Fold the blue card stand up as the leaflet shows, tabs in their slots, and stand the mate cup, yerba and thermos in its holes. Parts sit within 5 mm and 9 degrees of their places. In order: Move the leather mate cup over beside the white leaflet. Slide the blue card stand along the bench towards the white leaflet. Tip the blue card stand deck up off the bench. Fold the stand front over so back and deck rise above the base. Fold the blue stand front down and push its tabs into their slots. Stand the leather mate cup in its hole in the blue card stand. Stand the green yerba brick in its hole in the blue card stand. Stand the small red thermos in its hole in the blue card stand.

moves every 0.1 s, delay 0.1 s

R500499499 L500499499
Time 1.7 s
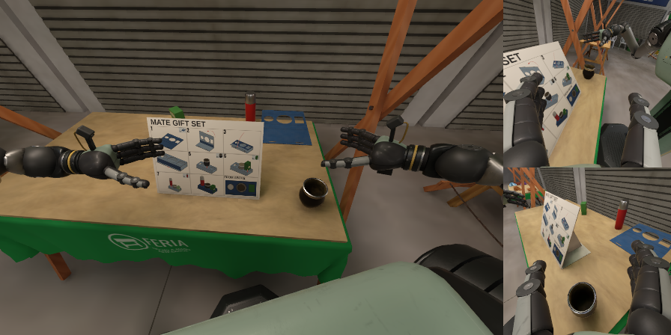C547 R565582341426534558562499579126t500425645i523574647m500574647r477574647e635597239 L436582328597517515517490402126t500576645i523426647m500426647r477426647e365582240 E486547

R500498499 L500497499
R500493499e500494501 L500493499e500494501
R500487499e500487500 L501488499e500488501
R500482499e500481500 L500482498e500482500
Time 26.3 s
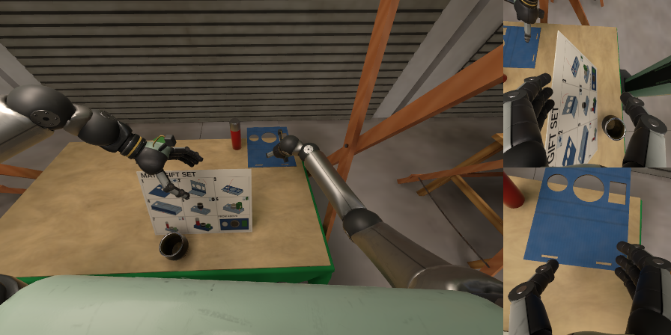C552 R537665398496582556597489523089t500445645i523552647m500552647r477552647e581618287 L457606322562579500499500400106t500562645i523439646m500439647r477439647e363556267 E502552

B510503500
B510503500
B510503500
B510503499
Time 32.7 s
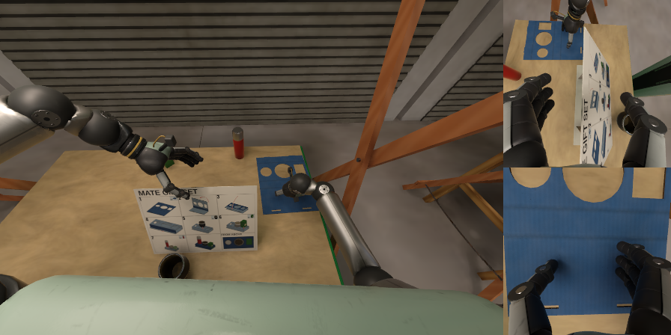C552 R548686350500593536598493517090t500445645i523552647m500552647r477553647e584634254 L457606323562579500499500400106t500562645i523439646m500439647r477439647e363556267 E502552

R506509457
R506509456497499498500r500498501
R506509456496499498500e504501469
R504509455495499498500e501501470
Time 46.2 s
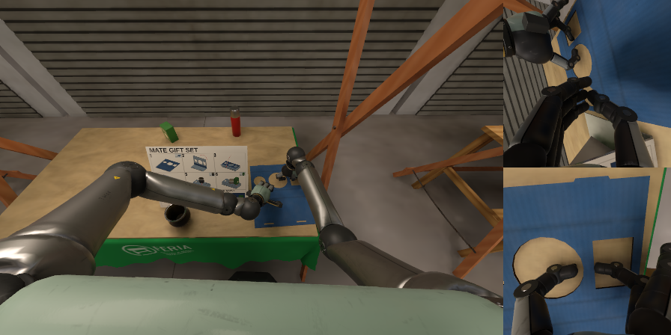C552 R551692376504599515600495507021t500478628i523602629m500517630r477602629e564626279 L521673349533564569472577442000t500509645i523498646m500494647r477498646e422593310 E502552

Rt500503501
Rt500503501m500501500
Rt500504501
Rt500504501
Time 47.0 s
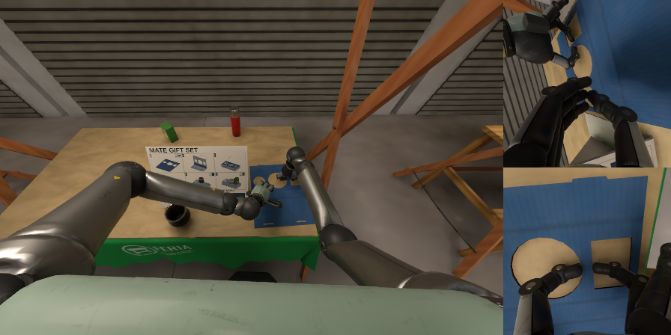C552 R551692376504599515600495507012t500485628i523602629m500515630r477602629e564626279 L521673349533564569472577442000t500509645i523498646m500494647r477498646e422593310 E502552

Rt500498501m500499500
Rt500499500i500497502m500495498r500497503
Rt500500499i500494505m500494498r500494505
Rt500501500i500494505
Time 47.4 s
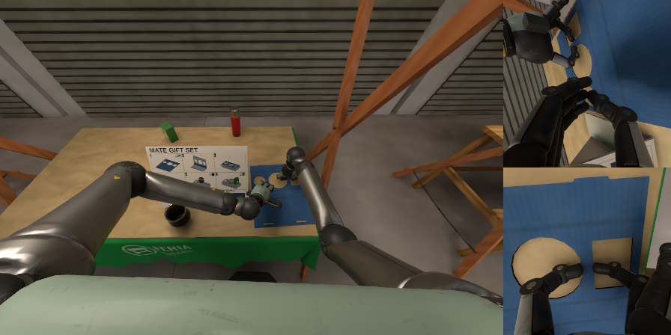C552 R551692376504599515600495507011t500485627i523601630m500514630r477601630e564626279 L521673349533564569472577442000t500509645i523498646m500494647r477498646e422593310 E502552

Ri500494505r500494505 Lt500498499m500503499
Ri500494505r500494505
Ri500493505r500493505
Rt500502500i500494504r500495503 L501503499
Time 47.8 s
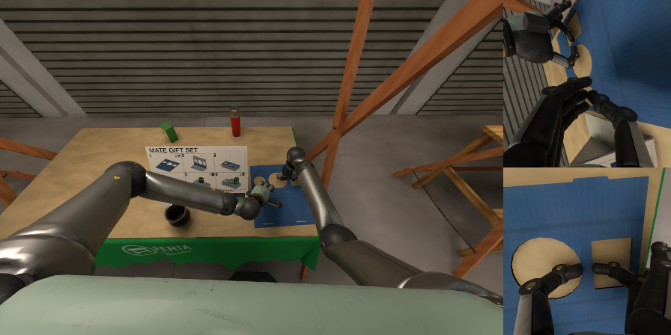C552 R551692376504599515600494507011t500485627i523594636m500514630r477594636e564626279 L521672349533564569472577442000t500509645i523498646m500494647r477498646e422593310 E502552

Ri500498501r500499501 L503510500
Rt500503500i500502499r500499501 L504518500t500497499
Rt500504499i500503498m500495497r500499501 L505523501500501501500
R500501497m500494497r500502499 L505524501e514508498
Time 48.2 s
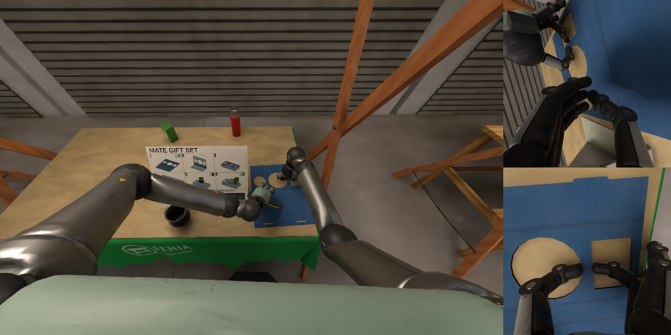C552 R551692376505599515600494507011t500485628i523592638m500514630r477594636e564626279 L522680350533564569471577442000t500509645i523498646m500494647r477498646e425596310 E502552

R500499497501500500500t500505499m500493497 L503522500e512507498
R500496497503500500500t500505498m500491496 L501518499m500504499e509507498
R500494497505500500500 L499516498e507507497
R500492497507500501500t500506497i500498501m500489494 L499514498t500500499m500504499
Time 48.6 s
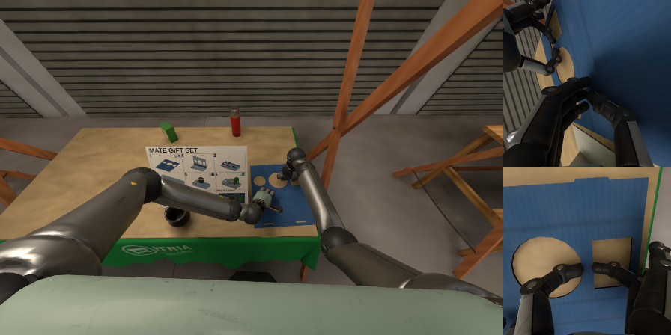C552 R551691375504598518600494507010t500486628i523592637m500514631r477595636e565627277 L523686350534564569471576442000t500506644i523498646m500493648r477498646e429598309 E502552

R500492497509500501500t500507496m500488493r500501499e510508484 L499514499t500501500
R500492497512500501500i500498502m500487492 Lm500505498
R500491496514500501500t500507496i500498501m500486492r500501499 Lt500496497i500504498m500510496r500504498
R500488494515500501500t500508495m500485491 Lt500488492i500509496m500515493r500509496
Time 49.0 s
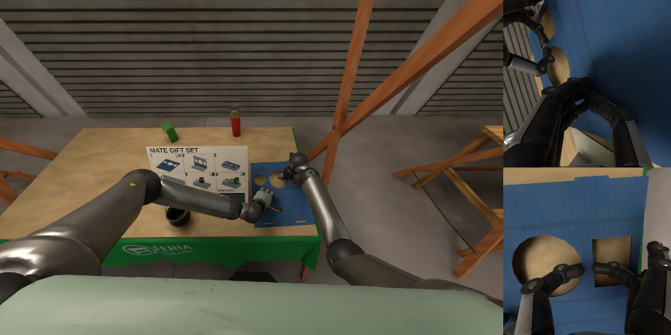C552 R552688375503594533600495506010t500487628i523591638m500514631r477593637e569631270 L523687351533566567470575441000t500503643i523498646m500490649r477498646e429599309 E502552

R500487491517499501500r500502499 Lt500484488i500511494m500518491r500511494
R500488490518499501500t500510495i500498501m500483490 Lt500488491i500507496m500518492r500511495
R500489488518500501500 Lt500492495i500502500m500517494r500509497
R499489488518500501500t500508496i500497502m500488493r500500499 Lt500498498i500498502m500515495r500502500
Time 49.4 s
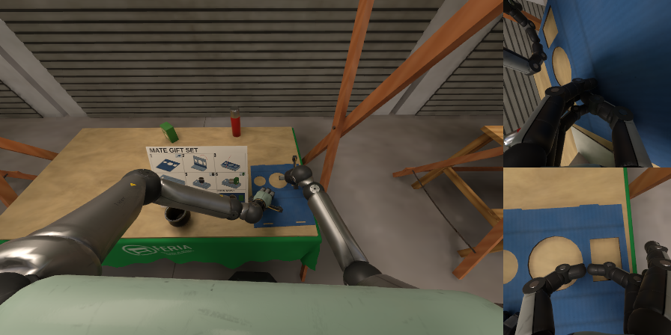C552 R552682373502583555600495504000t500491626i523588640m500505626r477593637e578634257 L523687351533566567470575441000t500499640i523506642m500490648r477505642e429599309 E502552

R500492489518499501500t500507497m500489495r500499501 Lt500501500i500496502m500513495r500497502
R500493489518499502500t500498503i500516489m500502504r500509492 Lt500505502i500494503m500511496r500495503
R500496493512500501500t500502503m500499504e515498484
Rt500499502m500501502 Li500496502m500509497r500495502
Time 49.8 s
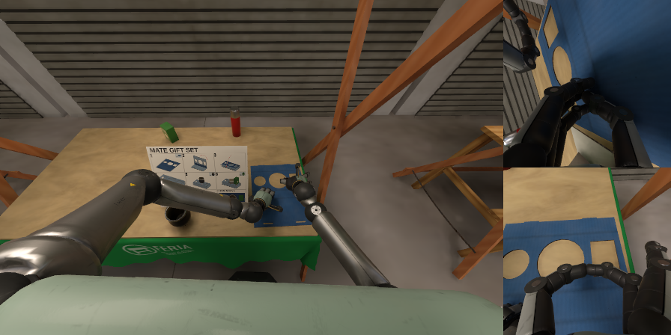C552 R552679368500567574600496504000t500491628i523594636m500505629r477597634e589634245 L523687351533567567470575440000t500501642i523502644m500490649r477503644e429599310 E502552

Rt500506496i500501499m500490494r500503498 Lt500502501
R500500500t500508495i500494505m500487492r500497502 Lm500509496r500498500
Rt500504498m500494497r500491507 Lt500501500
R500500500t500501500i500494505m500499500r500494505 L500500500500500500500t500502500
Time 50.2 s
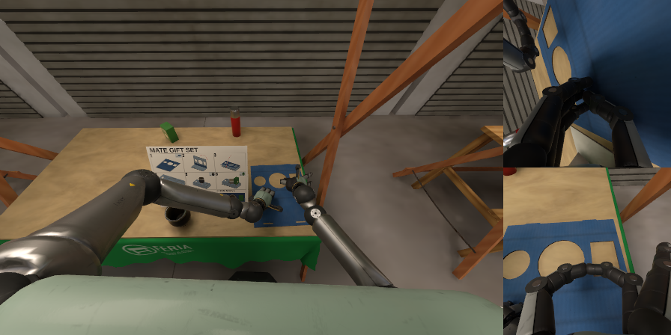C552 R552678368501565576600495503000t500492628i523597634m500504630r477595635e591634244 L523687351533567566470574440000t500502643i523499646m500490649r477499645e429599309 E502552

Ri500494505r500495504 Lt500501500
Rt500501499i500497502m500499499r500501499 Lt500497499i500502499m500511496r500501500
Ri500501499r500503498 Lt500495497i500503498m500512495r500503499
Ri500502498r500504497 Lm500511495
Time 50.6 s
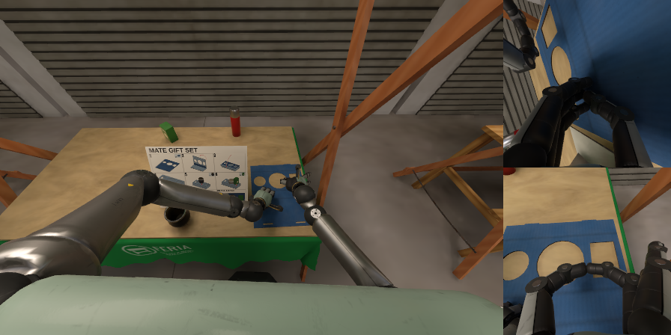C552 R552678367501566576600495503000t500491629i523592638m500506630r477591639e590634243 L523687350533568565470573439000t500502643i523500645m500491649r477500645e428599308 E502552

Rt500501499i500500499 Lt500500499i500499500m500509496r500500499
Ri500498501 Lt500505502i500496502m500506498r500496502
R500500500499500500500t500500499m500499499r500503498 Lt500505501r500496502
R500500501497500500500t500494500i500503498m500506500r500504497 Li500498501m500505498
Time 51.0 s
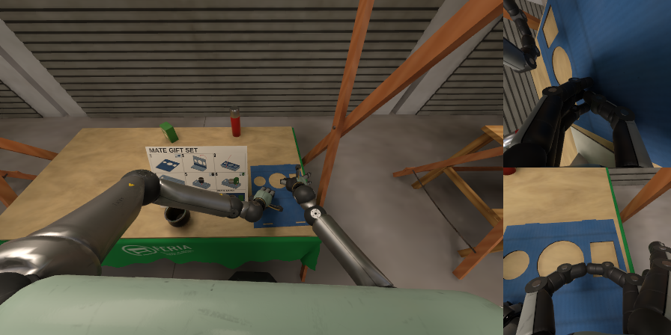C552 R552679367501566575600495503000t500491629i523592637m500506630r477594637e591634243 L523687350533568566470574440000t500503643i523499645m500491649r477499645e428599308 E502552

R500501502494500500500t500486502i500508494m500515501r500507494 Lr500499500
R500503503490501499500t500483501i500509493m500519501r500507494
R500505505486501499500i500508494r500504497
R500505506484501499500m500508500r500504496
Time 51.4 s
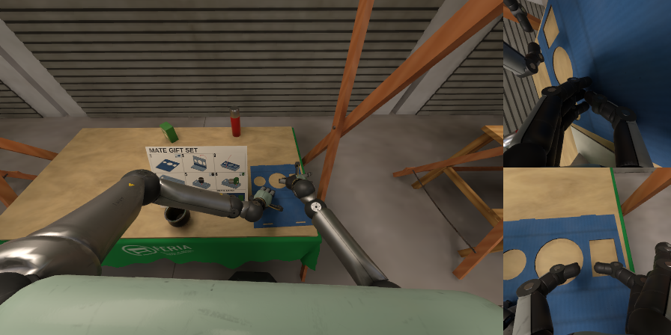C552 R552680369502574567600495503024t500479630i523599632m500520631r477599632e588634246 L523687351533567566470574440000t500505642i523498646m500491648r477498646e428599309 E502552

R500505506483501499500
R500505506482501499500t500499500m500500499
R500505506482501499500
R500505507482501499500
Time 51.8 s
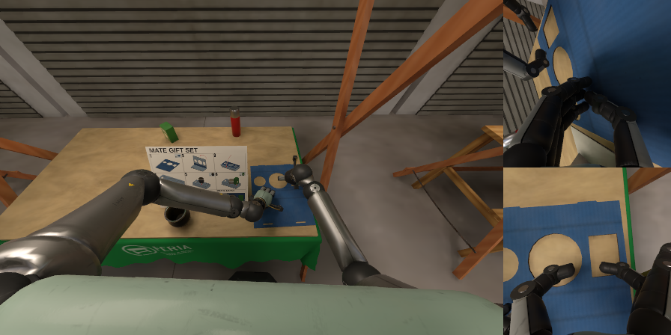C552 R552683371503589546600495503033t500474629i523603629m500525630r477602629e577635256 L523687350533568566470574440000t500505642i523498646m500491648r477498646e428599308 E502552

R499505506483501499500
R499504505485500499500
R499503504487500499500
R500501503491501500500m500500501 Lt500503501
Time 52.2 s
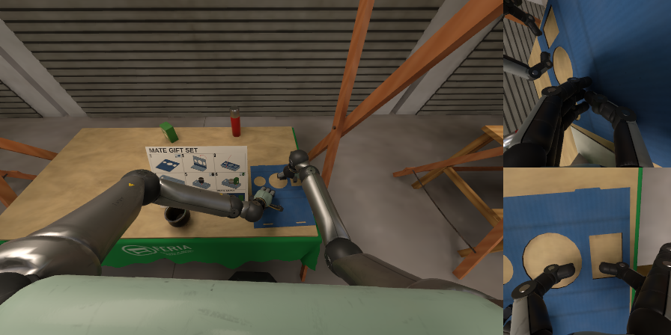C552 R552686373505597523600494504033t500474629i523603629m500524630r477602629e567630270 L523687350533568566470574440000t500505642i523498646m500491648r477498646e428599308 E502552

R500503501495501500500
R500508500 Lm500504498
R500512500
R500512500
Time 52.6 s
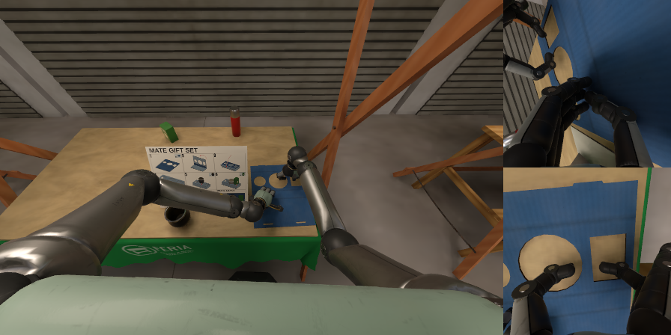C552 R552689374505598517600494504033t500474629i523603629m500524631r477602629e565627276 L523687350533568566470574440000t500505642i523498646m500492648r477498646e428599308 E502552

R500510499
R500505499
Rt500499500
hold
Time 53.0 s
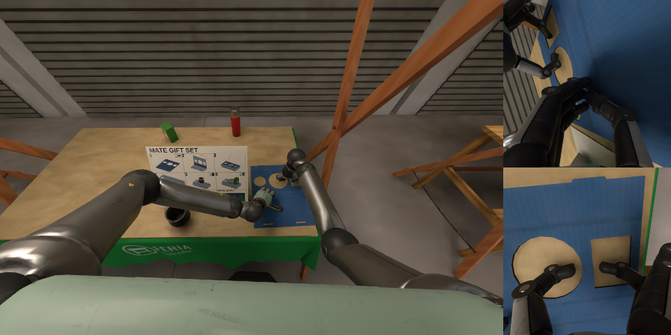C552 R552691375505598517600494504032t500474628i523603629m500524631r477602629e565627277 L523687350533567566470574440000t500505642i523498646m500492648r477498646e428599309 E502552

Rt500500501m500498500
Rt500504501m500495500
Rm500495499
Rm500495500
Rt500503501m500495500
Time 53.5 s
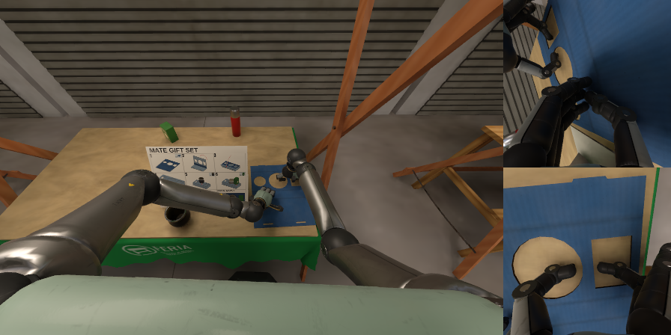C552 R552692375505598517600495504026t500477628i523603629m500520631r477602629e565627277 L523687350533567566470574440000t500505642i523498646m500492648r477498646e428599309 E502552

Rm500495500
Rt500503501m500495500
Rt500503501m500495500
Rt500504501m500495500
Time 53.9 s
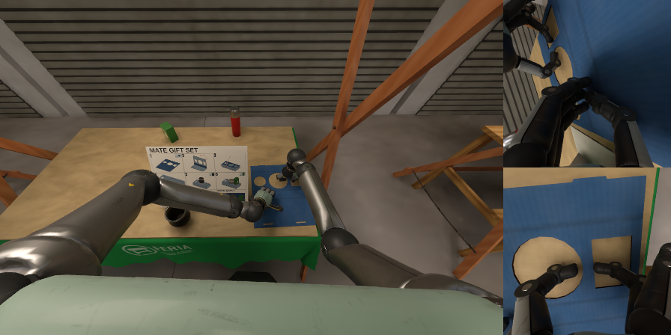C552 R552691375505598517600495504019t500479628i523603629m500515631r477602629e565627277 L523687350533567566470574440000t500505642i523498646m500492648r477498646e428599309 E502552

Rt500504501m500499500
Rt500504501
Rt500504500m500501499
Rt500504500
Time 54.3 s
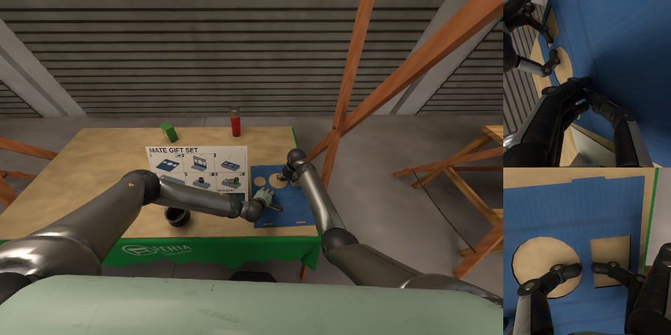C552 R552691375505598517600494504013t500483628i523603629m500514631r477602629e565627277 L523687350533568566470574440000t500505642i523498646m500492648r477498646e428599309 E502552

Rt500504501 Lm500503498
Rt500503501
Rt500498501
Rt500500499i500499501m500496498r500498502
Rt500501499i500495504m500494498r500495504
Ri500493506m500495498r500494505 Lm500504499
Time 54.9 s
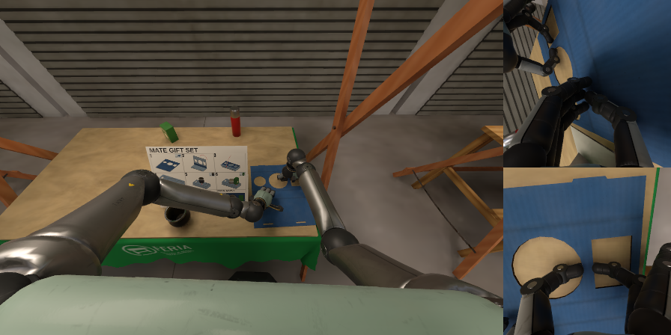C552 R552692375505598517600494504011t500486628i523603629m500514630r477602629e565627277 L523687350533568566470574440000t500505642i523498646m500491648r477498646e428599308 E502552

Ri500493505r500494505
Ri500494505r500494505
Ri500494505r500493505
Ri500493504r500493504
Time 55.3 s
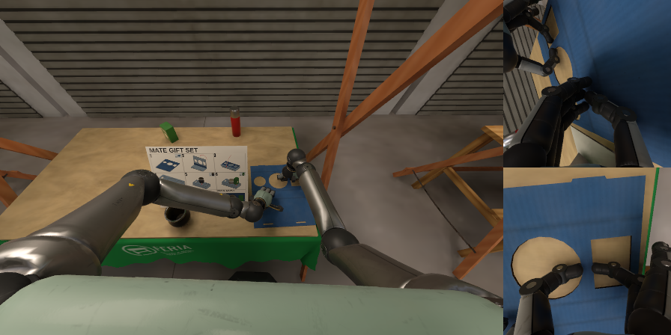C552 R552692375505598517600494504011t500485628i523595635m500514630r477596635e565627277 L523687350533568566470574440000t500505642i523498646m500491648r477498646e428599308 E502552

Ri500497502r500493504
Ri500498501r500493504
Rt500503499i500496502m500495497r500494504
Rt500507497i500497502m500488494r500495503 L499504498502500499500
Rt500512493i500497502m500481487 L499507498503500499500
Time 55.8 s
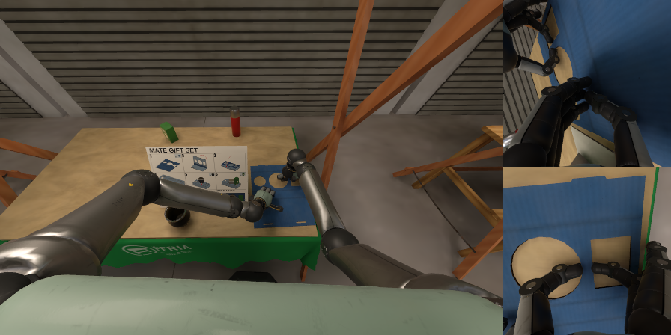C552 R552692375505598517600494504011t500485628i523589640m500513630r477592637e565627277 L523687350533568566470574440000t500505642i523498646m500491648r477498646e428599308 E502552

Rt500514492i500496502m500478485r500493504 L498510498504500498500
Rt500515491m500477484 L498513498504501498500
R500500498500500500500i500496502 L498513498504501499500
R500498498502500500500i500495503r500493504
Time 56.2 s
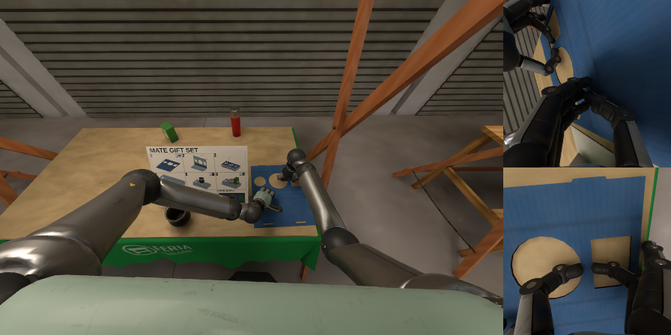C552 R552692375505598517600494504010t500485628i523585642m500513630r477591637e566627278 L523687350535565567471576441000t500503642i523498646m500491649r477498646e429599309 E502552

R500496498504500500500i500494503 L498513499t500505501
R500494498505500500500 Lm500504498
R500493497508501501500
R500492497510501501500r500495503
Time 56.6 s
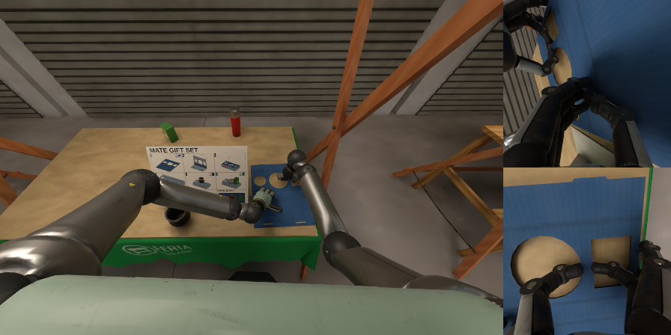C552 R552690375505597522600493504010t500486629i523583643m500513631r477587640e567629274 L523687350535566567470575441000t500503642i523498646m500490649r477498646e428599309 E502552

R500491495512500501500r500495503e516509477
R500490494514500501500
R500489492516500501500r500495503 Lt500506500
R500488490518500501500 Lt500504500i500503500m500509498r500503500
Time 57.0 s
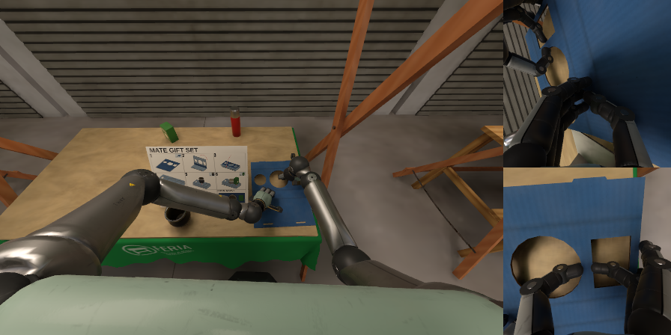C552 R552686374505592539600494503010t500486629i523582643m500513631r477585641e573633265 L523687350535566567470575441000t500502642i523498646m500490648r477498646e428599309 E502552

R500489488518500502500r500494503 Lt500503501m500510498r500504500
R499490488518499502500t500517490m500475482r500493503 Lt500502501
R498490487518499501500 Lm500509497
R497491485518499501500
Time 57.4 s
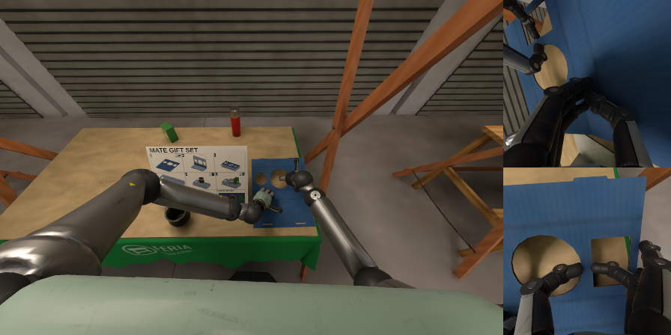C552 R553682371503579562600495501009t500485630i523582643m500513632r477584642e585634252 L523687350535565567470576442000t500503642i523500646m500491649r477498646e428599309 E502552

R497493484518499502500 Lt500501500m500510496
R497495483518499502500t500517487m500475479r500495503e516497475 Lt500502500m500509496
R496497483515499501500e511498479 Lt500501501m500510496
R496499485512499500500 Lt500500501m500511496
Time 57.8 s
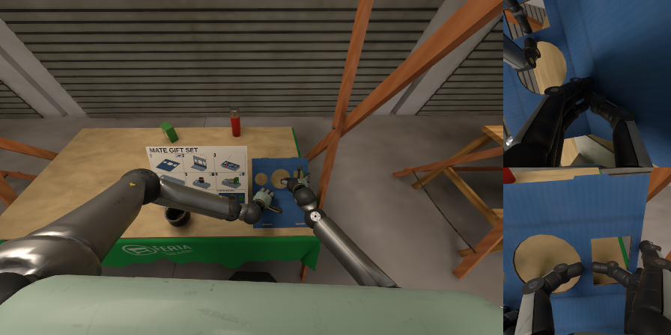C552 R553678367502559581600497500009t500486631i523583643m500513633r477584642e594633242 L523687350535565567469576442000t500503642i523501646m500491649r477498647e428599310 E502552

R497500489508499500500t500515490i500495502m500481487r500494503 Lt500503501i500497500m500506496r500499499
R500499496505500500500t500512493m500483489 Lt500504502i500496501m500505497r500496500
R500500501501500500500t500507496i500504498m500490493r500503498 Li500496501
R500501503497500500500t500493501i500515492m500506500r500514492 Lt500501501i500499500m500508497r500499500
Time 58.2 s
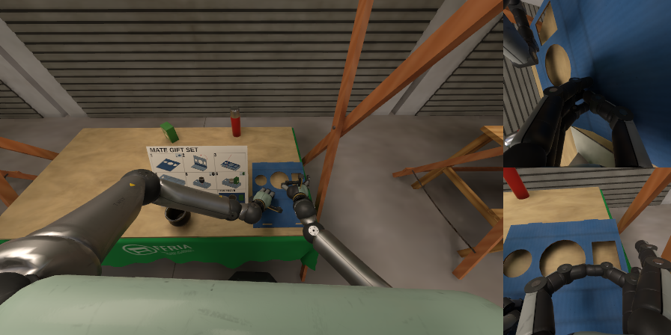C552 R553677363501548588600497500000t500492626i523578645m500504627r477578645e595633237 L523687350535566567470575441000t500502643i523499646m500490649r477499646e428599310 E502552

R500501506493500500500t500482503i500518489m500521503r500517490 Lt500501500
R499502509489500500500t500482502i500520486m500523504r500516490
R499503512485500499500t500483502i500512491r500511492 Lt500503501m500508497
R500505513482500499500r500509493 Lt500505501i500499500m500506497r500499500
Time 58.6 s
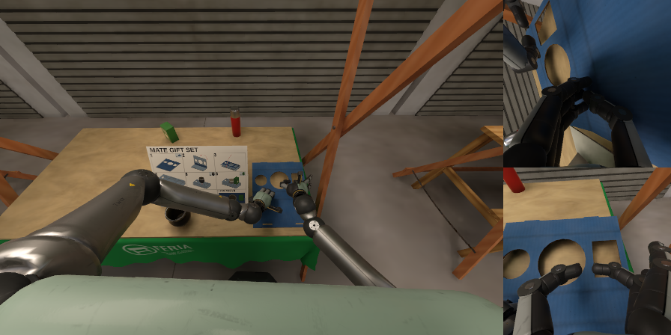C552 R552678365501556583600497500020t500481629i523595635m500519629r477594636e595633241 L523687350535566567470575441000t500501643i523498646m500489649r477497646e428599310 E502552

R501505512483500499500i500503497m500504500
R500505510485500499500 Lt500505501
R500504506489500500500e487501517
R500502504492500500500 Lt500504500r500501500
